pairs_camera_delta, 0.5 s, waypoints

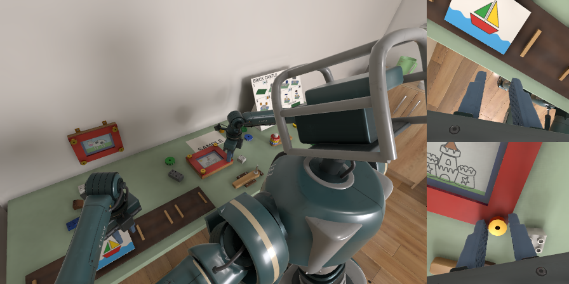R 78 70 998, -7 77 63, 37 -57 73, 28. L -250 260 600, -4 78 63, 59 -48 64, 31. Base. Camera 726, 5 -77 -64

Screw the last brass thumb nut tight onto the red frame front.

R: position x=+0 y=+0 z=+0 rotation rx=-1.7 ry=+24.2 rz=+19.9 grip=-12 | base forward=+0 left=+0 turn_left=+0.0
